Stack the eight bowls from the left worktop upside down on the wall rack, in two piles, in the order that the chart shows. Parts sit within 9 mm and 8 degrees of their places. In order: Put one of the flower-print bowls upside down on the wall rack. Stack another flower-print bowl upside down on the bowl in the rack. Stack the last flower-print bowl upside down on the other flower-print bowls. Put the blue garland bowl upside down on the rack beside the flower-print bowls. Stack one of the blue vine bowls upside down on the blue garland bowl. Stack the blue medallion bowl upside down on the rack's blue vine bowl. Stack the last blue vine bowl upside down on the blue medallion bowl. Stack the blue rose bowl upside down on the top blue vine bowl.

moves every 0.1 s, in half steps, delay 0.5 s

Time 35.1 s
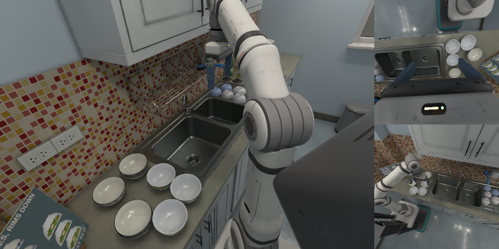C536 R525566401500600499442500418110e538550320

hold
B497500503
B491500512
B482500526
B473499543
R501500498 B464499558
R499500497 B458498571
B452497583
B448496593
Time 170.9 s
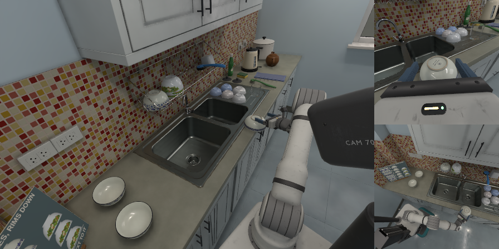C536 R610679502456523587589502545095e606593400

R490510518
R493504510
hold
hold
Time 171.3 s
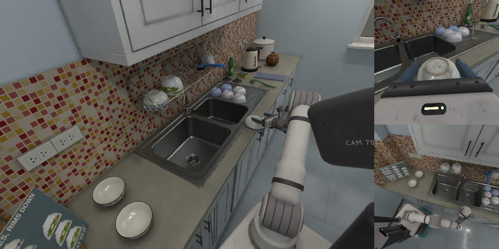C536 R606683509456524587589502545095e604598405

R502500501500500500464
hold
hold
hold
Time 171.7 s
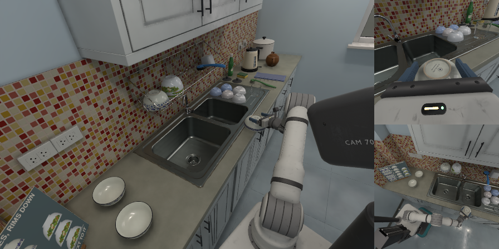C536 R604685513456523587589502545095e603600407

hold
hold
hold
R498494499
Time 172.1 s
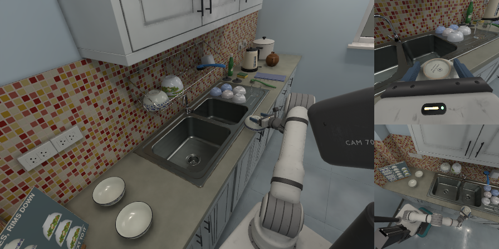C536 R604685513456523587589502545077e603600407

R497484501
R493472501
R490466502
R488468502
R489476500
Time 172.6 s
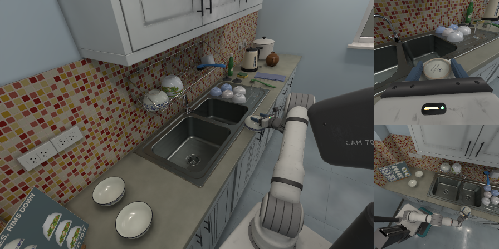C536 R604685513456524587589502545071e603600407

R494484499
R497494501
hold
hold
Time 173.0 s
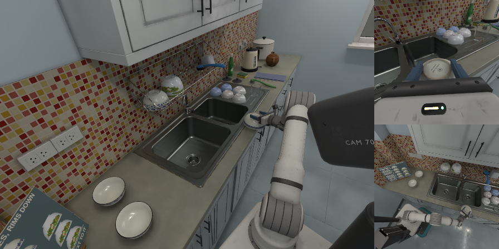C536 R603679513456524587589502545071e601596405

R490482498
R479462498
R462440492500496500500
R445428487500492500500
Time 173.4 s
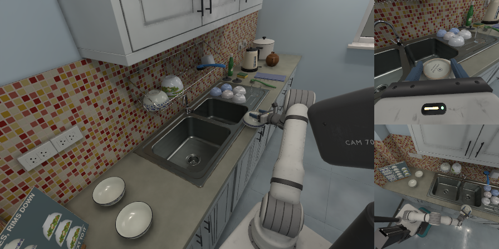C536 R602678513456524587589502545071e601595405

R425414483500488500500
R409408479500486500500
R402410476500484500500
R399412472498484499500
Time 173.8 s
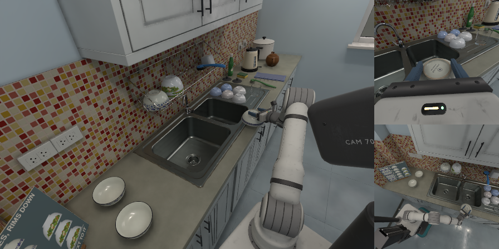C536 R597671513455524586589502546071e597590402

R397414471498484499500
R395414471498484499500
R397416471498486499500
R397416471498486499500
